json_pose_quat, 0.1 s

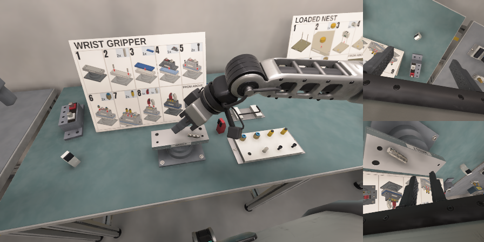R 368 -72 983, 22 54 -81, -67 69 27, 24. L 361 280 1147, 0 0 -100, -9 100 0, 110. Base. Head -13 50. Camera 115 -18 1309, 63 -15 -76, -23 -97 0
{"right": {"position": [0.368, -0.072, 0.983], "rotation": [0.205, -0.324, 0.896, 0.226], "gripper": 0.024}, "left": {"position": [0.361, 0.280, 1.147], "rotation": [0.001, 0.043, -0.999, 0.001], "gripper": 0.110}, "base": [0.000, 0.000, 0.000], "head": [-0.231, 0.868]}

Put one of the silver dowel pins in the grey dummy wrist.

{"right": {"position": [0.359, -0.093, 0.983], "rotation": [0.299, -0.399, 0.824, 0.269]}, "left": {"rotation": [0.001, 0.043, -0.999, 0.000]}}
